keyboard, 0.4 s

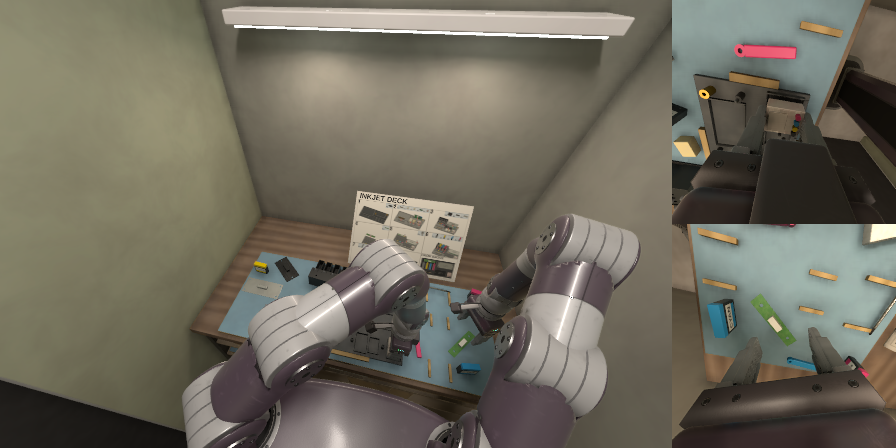R 403 754 310, -1 100 0, -18 0 98, 66. L 176 786 271, -1 100 0, -23 0 -97, 48. Base. Camera 843, 0 70 71, 100 0 0

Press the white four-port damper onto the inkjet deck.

L> f7 x10
